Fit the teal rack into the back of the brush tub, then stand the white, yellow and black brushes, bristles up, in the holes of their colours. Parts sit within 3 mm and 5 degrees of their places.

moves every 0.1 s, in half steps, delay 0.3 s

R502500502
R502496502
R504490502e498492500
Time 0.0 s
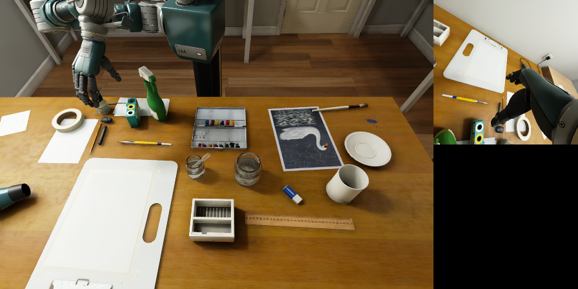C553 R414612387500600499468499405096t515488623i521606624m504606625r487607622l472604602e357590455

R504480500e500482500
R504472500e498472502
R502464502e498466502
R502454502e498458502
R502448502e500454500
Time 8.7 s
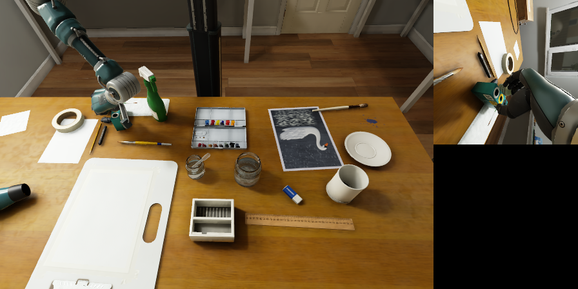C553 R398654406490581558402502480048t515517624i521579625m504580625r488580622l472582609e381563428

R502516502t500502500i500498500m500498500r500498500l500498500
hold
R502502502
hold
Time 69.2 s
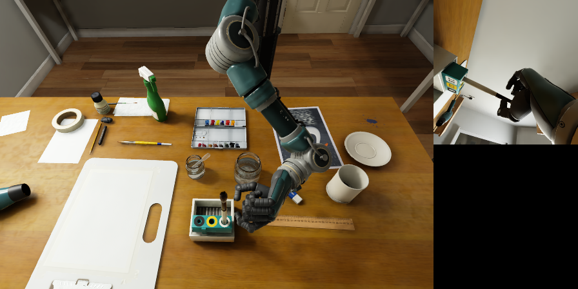C553 R504625302400507498501494400014t518527606i518567607m507544574r490540566l479539559e506573376

R508482544504470494500e435466515
R499482548504466494500e427462522
R491482549504464496500
R478486547502464498500
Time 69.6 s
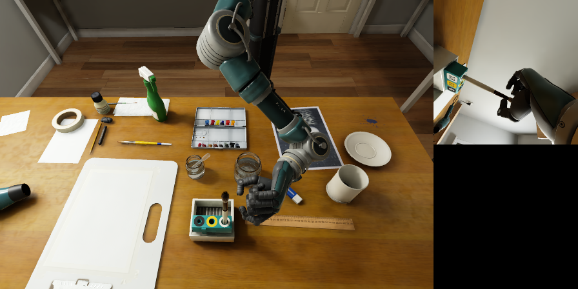C553 R507622306402511485514496401014t518527606i518567607m507544574r490540566l479539559e495567378

R466488544500464498500
R452492537498464500500
R443492529496466502500
R441496515494468504500
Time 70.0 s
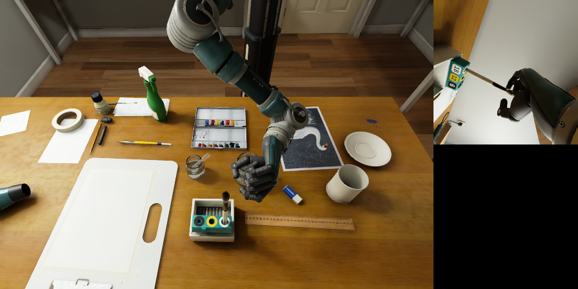C553 R504619316411514457543496410014t518527606i518567607m507544574r490540566l479539559e478560386

R442498505494472504500
R454500498494478504500
R468500496494486502500
R486500497496492502500
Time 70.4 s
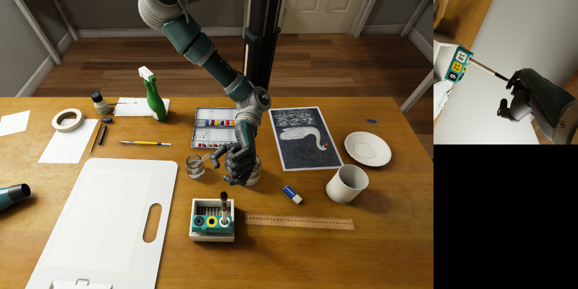C553 R493618319421511439561495421014t518527606i518567607m507544574r490540566l479539559e464554398

R496498500
R500498504500500500500
hold
hold
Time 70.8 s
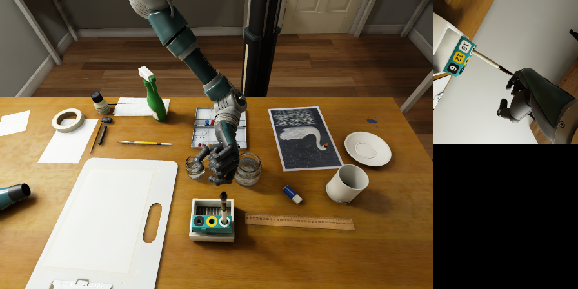C553 R488618317427507432568494427014t518527606i518567607m507544574r490540566l479539559e462553401

R502498502
hold
hold
hold
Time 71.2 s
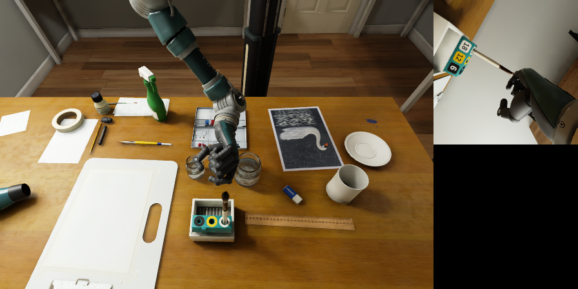C553 R488618318427507432568494427014t518527606i518567607m507544574r490540566l479539559e462553401

hold
R513498513506502492500t500502500i500499500
R523498525513502483500i500498500
R530498528519504477500i500499500
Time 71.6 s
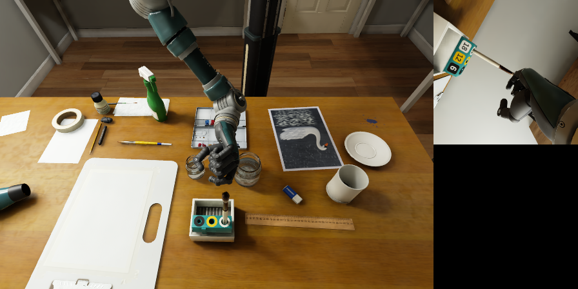C553 R488618317427507432568494427014t518527606i518567607m507544574r490540566l479539559e462553401

R527498527523504473500t500502499i500498499
R527500525524504469500t499500500i500500501
R525500525524504469500t500499500
R525500527524504469500t500499501i500501501
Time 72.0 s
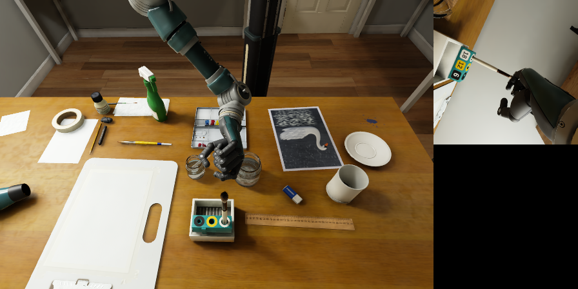C553 R493619322428523435565493425011t518528606i518565607m507544574r490540566l479539559e460551404

R528502529525504471500
R528502529525504471500
R532504530524504469500
R534506534522504469500
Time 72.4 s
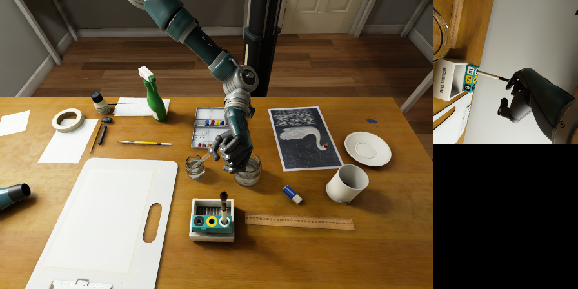C553 R499620328436553445561492421012t517528607i518566608m507544574r490540566l479539559e457548408

R536508538522504469500
R540508542522504469500
R545510548524504469500
R551514551522504469500
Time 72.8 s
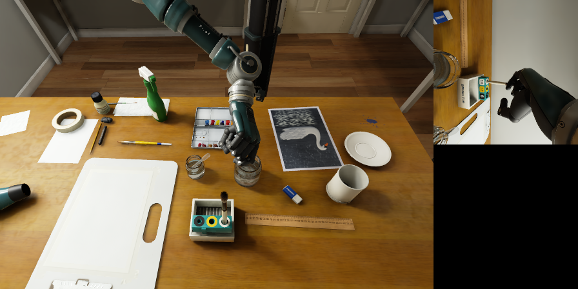C553 R505623334447572455558492419012t517528607i518566608m507544574r490540566l479539559e455546411

R555516555521506471500
R549516550519504475500
R540512540515502481500
R523506525507502490500
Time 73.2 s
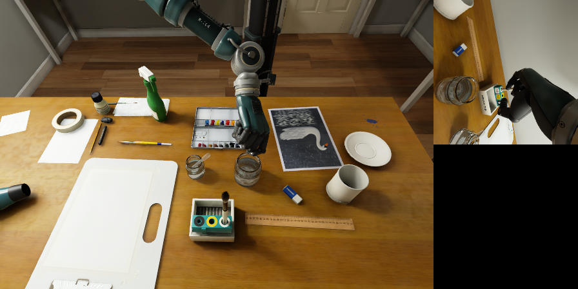C553 R516626344465588469554492416012t517528607i518566608m507544574r490540566l479539559e455546411

hold
R500500504
hold
hold
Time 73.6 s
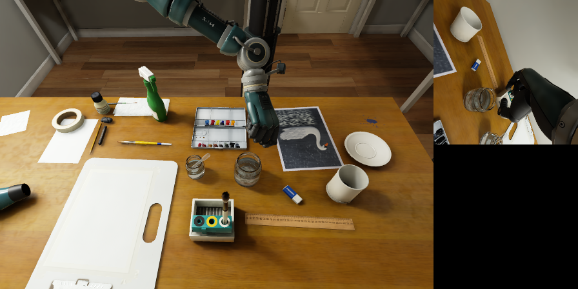C553 R523628351475594478551493414012t517528607i518566608m507544574r490540566l479539559e455546411

hold
hold
B500497497
B499492491
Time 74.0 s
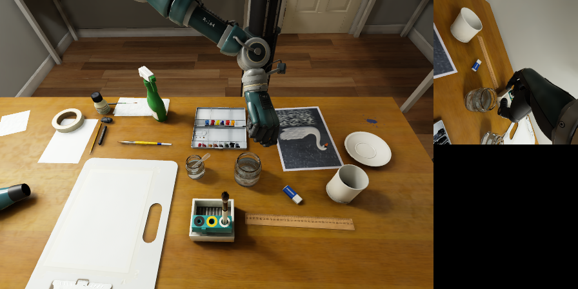C553 R523629351475594478551493414012t517528607i518566608m507544574r490540566l479539559e455546411

B498484482
B497477474
B495470467
B494465461
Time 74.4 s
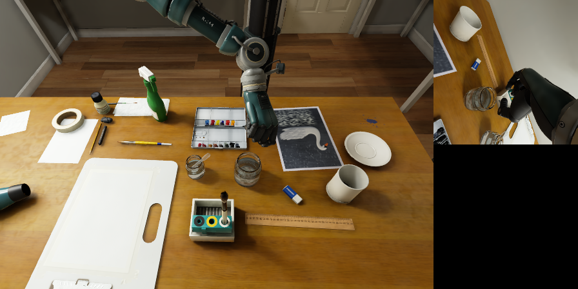C553 R520628350474594478550494413012t517528607i518566608m507544574r490540566l479539559e450546412

B494460456
B493457452
B492454449
B492452447
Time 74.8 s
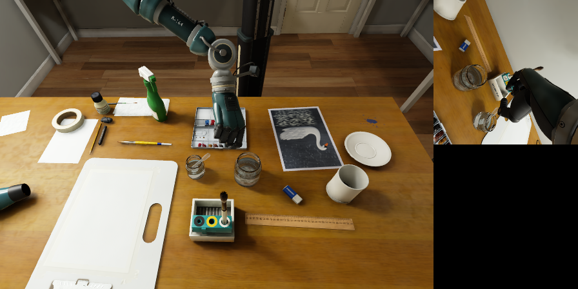C553 R493629350472594481541494409012t517528607i518566608m507544574r490540566l479539559e429546420

B492452446
B492453447
B492454449
B493457451
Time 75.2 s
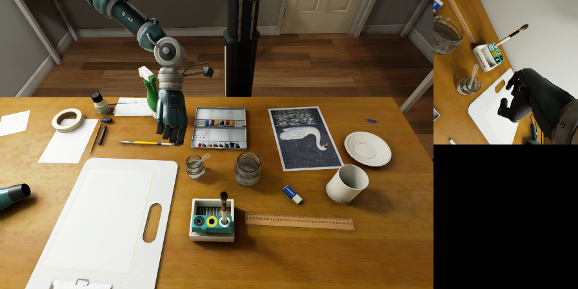C553 R455629355470594485527493404012t517528607i518566608m507544574r490540566l479539559e402546434

B493461455
B494465461
B496470468
B497477475
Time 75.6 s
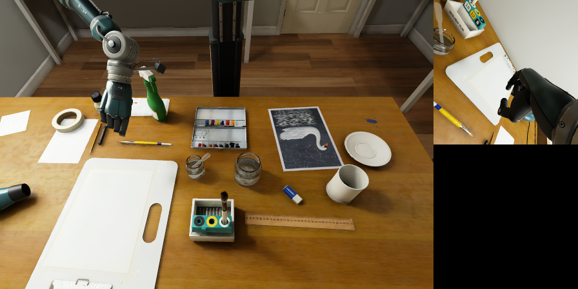C553 R414629368468594490510493401012t517528607i518566608m507544574r490540566l479539559e378546451

B498484482
B499492490
hold
hold
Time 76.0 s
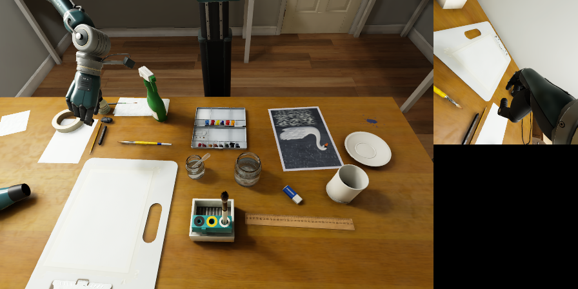C553 R397629375467594493503493400012t517528607i518566608m507544574r490540566l479539559e366546461

hold
hold
hold
hold
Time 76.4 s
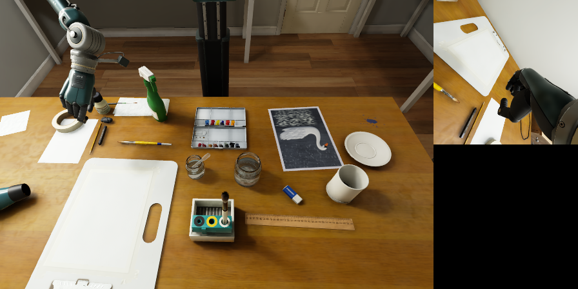C553 R395628376467594493502493400012t517528607i518566608m507544574r490540566l479539559e365546462

hold
hold
hold
hold
